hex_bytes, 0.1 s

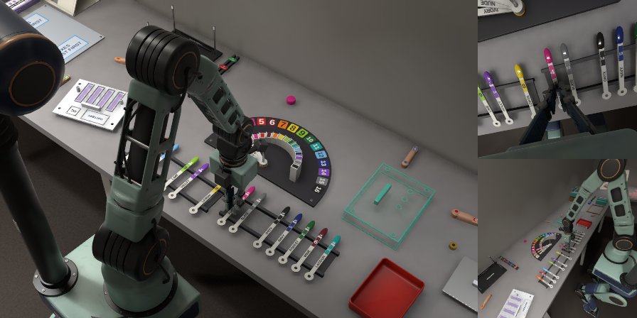R -9 1208 888, 0 100 0, 80 0 -60, 9. Base. Camera 1238, 0 76 65, 100 0 0

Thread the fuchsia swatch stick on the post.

7FF8017D8800800800FFC800800800
